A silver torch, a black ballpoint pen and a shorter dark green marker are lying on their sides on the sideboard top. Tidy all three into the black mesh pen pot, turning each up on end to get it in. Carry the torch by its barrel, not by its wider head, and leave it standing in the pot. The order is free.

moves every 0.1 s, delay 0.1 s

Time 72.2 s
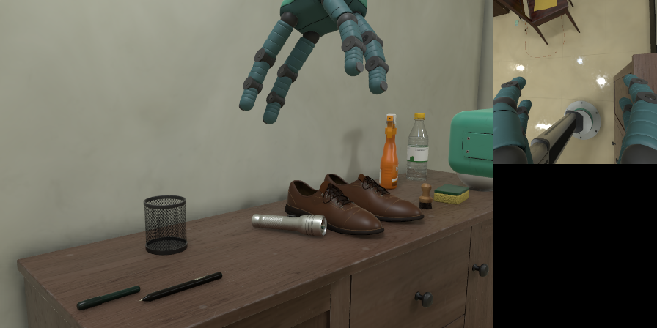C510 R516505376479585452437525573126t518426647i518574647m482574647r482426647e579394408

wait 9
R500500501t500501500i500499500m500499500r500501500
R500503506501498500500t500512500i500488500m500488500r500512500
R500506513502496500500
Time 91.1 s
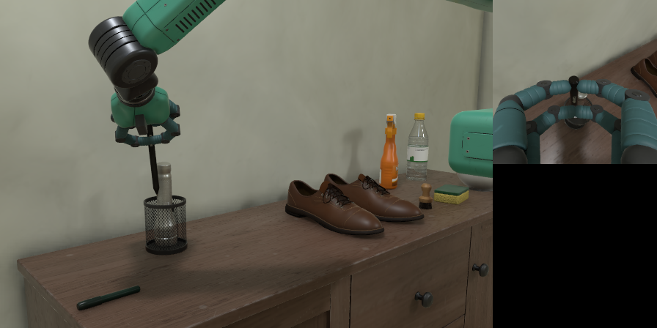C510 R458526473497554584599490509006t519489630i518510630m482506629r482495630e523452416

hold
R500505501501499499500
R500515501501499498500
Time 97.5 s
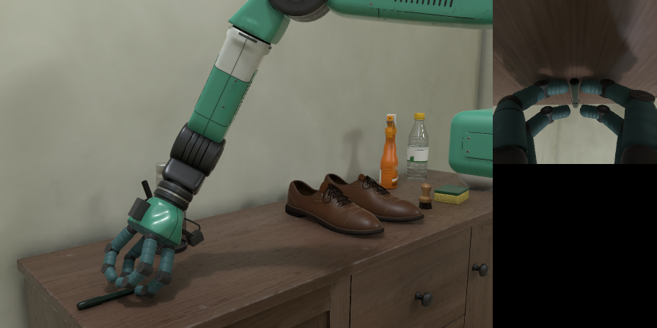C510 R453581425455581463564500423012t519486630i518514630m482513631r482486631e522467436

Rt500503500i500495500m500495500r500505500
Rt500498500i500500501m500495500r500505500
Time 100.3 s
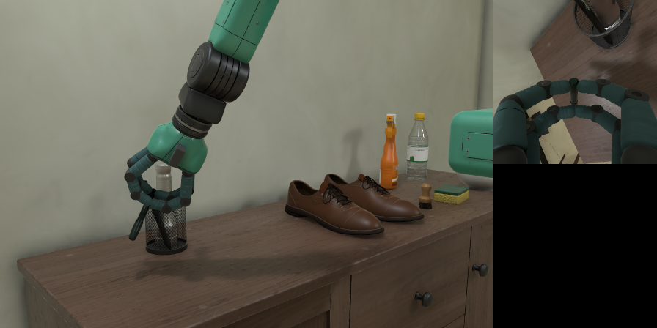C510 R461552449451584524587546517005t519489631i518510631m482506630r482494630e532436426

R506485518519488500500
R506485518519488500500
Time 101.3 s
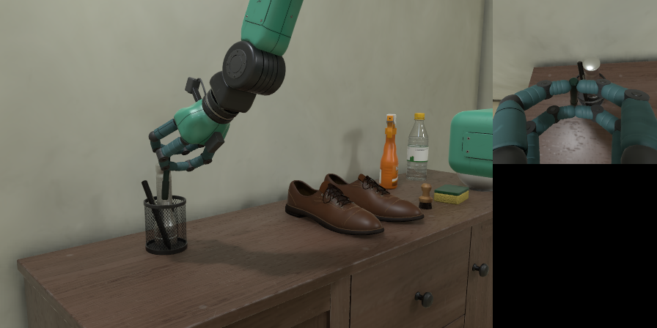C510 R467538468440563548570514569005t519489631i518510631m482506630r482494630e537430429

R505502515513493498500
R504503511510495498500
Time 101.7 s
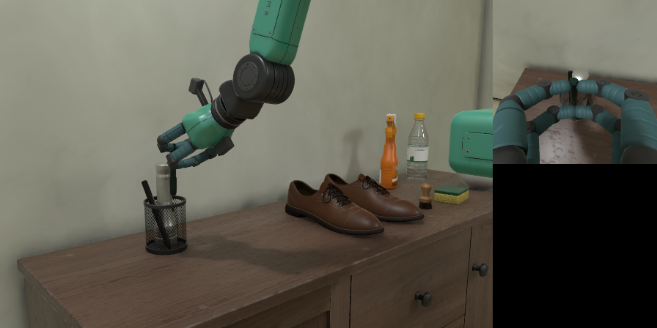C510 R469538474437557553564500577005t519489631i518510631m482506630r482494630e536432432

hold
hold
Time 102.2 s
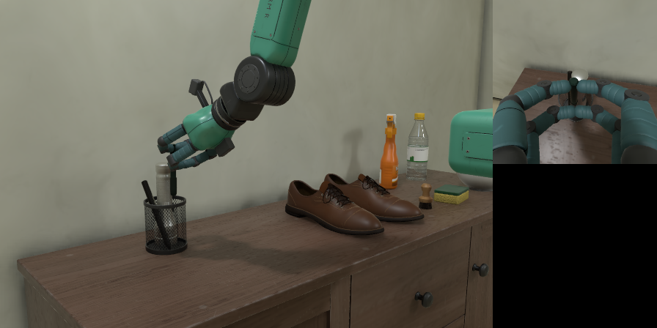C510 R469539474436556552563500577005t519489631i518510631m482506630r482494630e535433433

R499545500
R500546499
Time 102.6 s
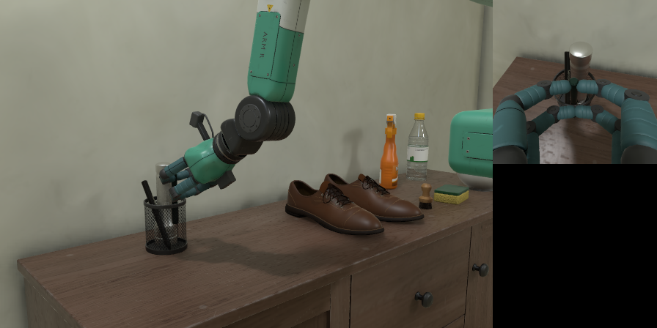C510 R469554474436556553563498578005t519489631i518510631m482506630r482494630e529446435

R500515500
R500506500
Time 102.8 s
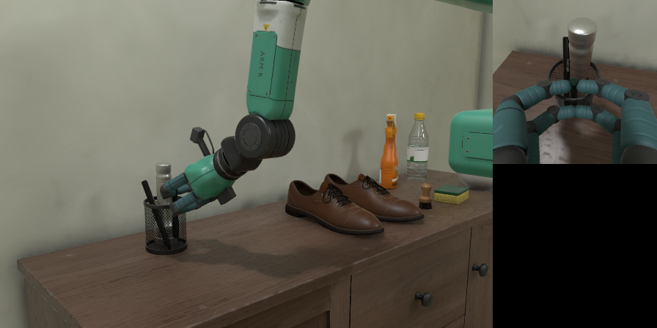C510 R469560474436556553563498578005t519489631i518510631m482506630r482494630e527451436

hold
hold
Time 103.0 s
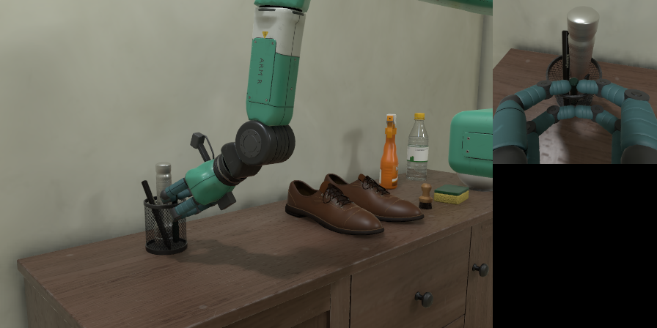C510 R469562474436556553563498578005t519489631i518510631m482506630r482494630e526453436

R501500500t500503498i500495497m500497498r500503498
R501500499t500501499i500498499m500499499r500501499
Rt500499500i500501500m500501500r500499500
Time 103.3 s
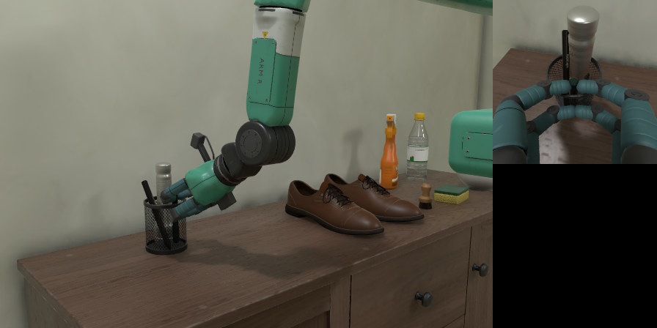C510 R469562474436556553563498578005t519489631i518510631m482506630r482494630e526453436

Rt500497500i500503500m500503500r500497500
Rt500495500i500505500m500505500r500495500
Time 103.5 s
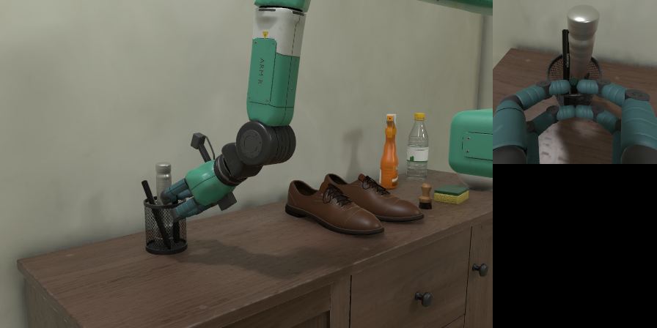C510 R469562474436556553563498578007t519488631i518511631m482507630r482493630e526453436

R501500500t500492500i500508500m500510500r500490500
R504498497500499499500t500496500i500506500m500509501r500491501
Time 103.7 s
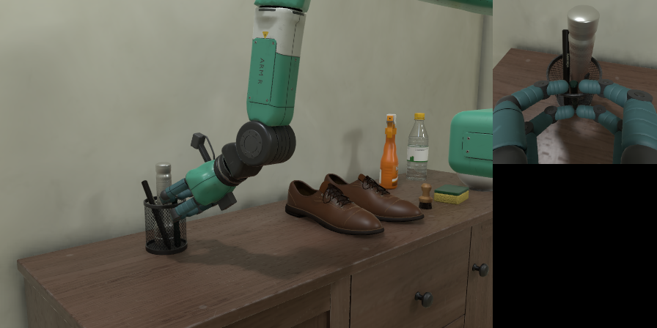C510 R469562474436556553563498578013t519484631i518514631m482510630r482490630e526453436

R509495494499499498500t500498500m500507501r500493501
R515488488499498497500t500489500i500513500m500515501r500485501
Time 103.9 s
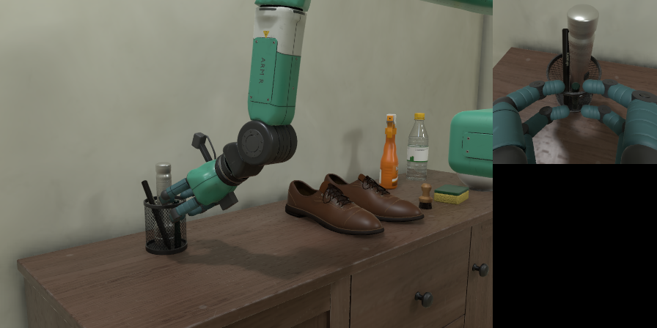C510 R470561473436557552562497578021t519481631i518518631m482516630r482484630e526453435

R522481482499498496500t500487501i500514500m500515500r500485500
R528473477499497495500
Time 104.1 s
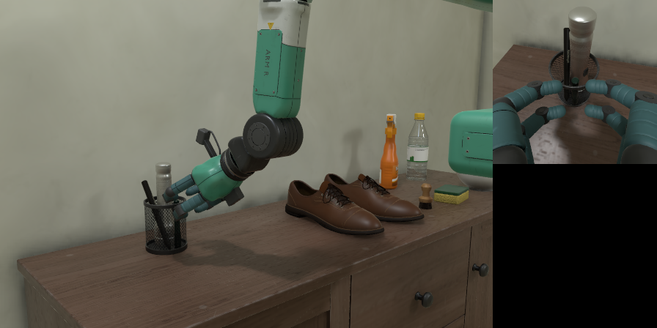C510 R473559471437558551561497579033t519475631i518524631m482524631r482476631e527449435

R532467474499497495500
R532464476499497496500r500498500
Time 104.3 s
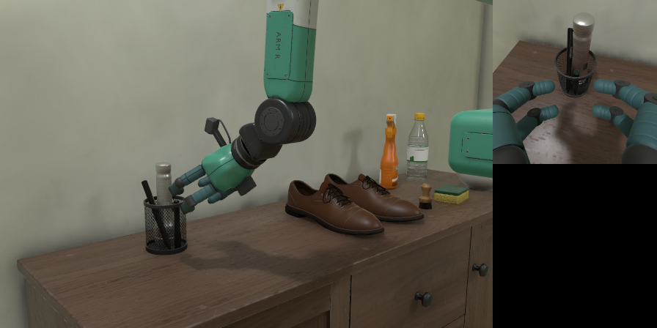C510 R477555467438560550560496580045t519469631i518530631m482530631r482470631e529443432

R530465478499497497500
R523472483500497498500t500500499
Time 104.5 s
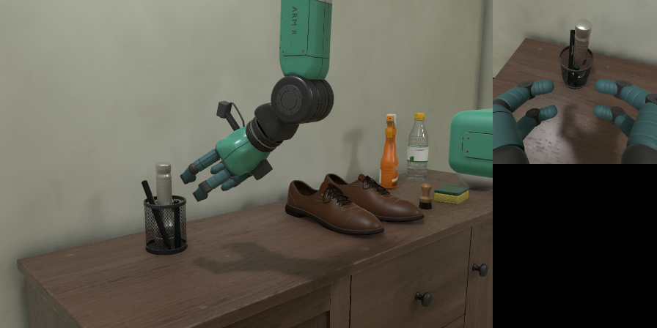C510 R485546461438562548557495582048t519468632i518532631m482532630r482468630e533434429

R516480487500498499500
R508489493
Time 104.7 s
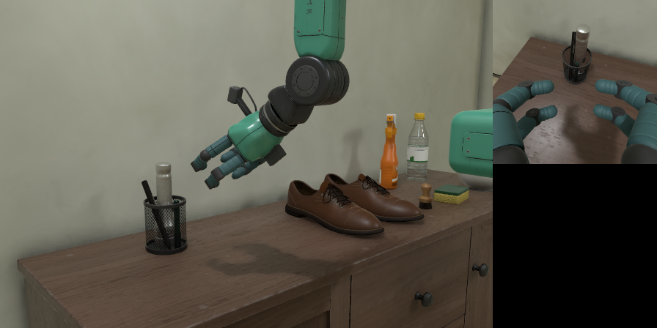C510 R488542458438563547556494583048t519468631i518532631m482532630r482468631e538428427

hold
hold
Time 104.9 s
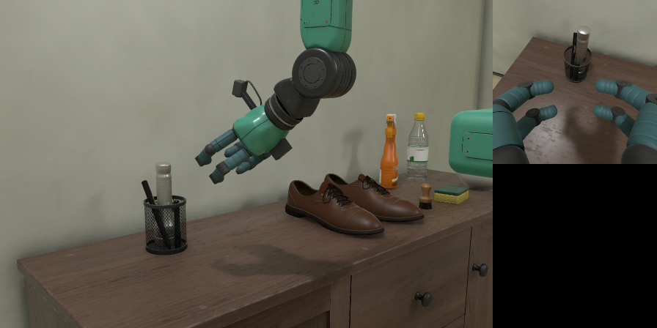C510 R490540456438563546555494583048t519468631i518532631m482532630r482468631e539425425

hold
hold
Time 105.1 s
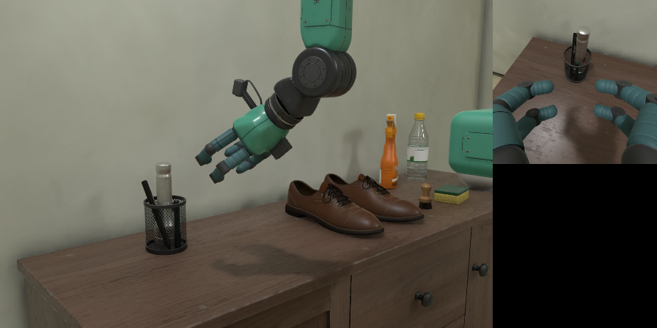C510 R490539456438563546556494583048t519468631i518532631m482532630r482468631e540425425

hold
R500500500
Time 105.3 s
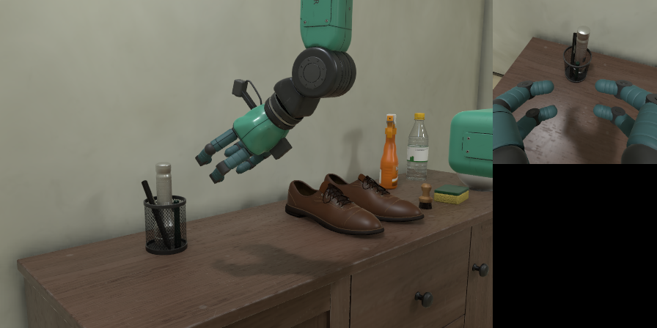C510 R490539456438563546556494583048t519468631i518532631m482532630r482468631e540425425

hold
hold
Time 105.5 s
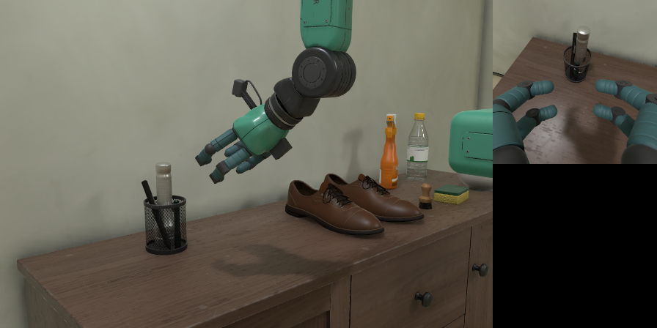C510 R490539456438563546556494583048t519468631i518532631m482532630r482468631e540425425

hold
hold
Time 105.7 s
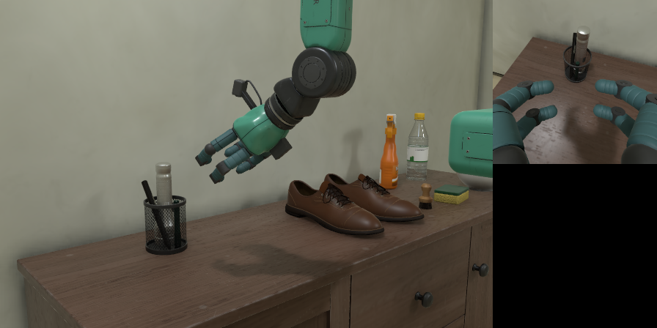C510 R490539456438563546556494583048t519468631i518532631m482532630r482468631e540425425

done
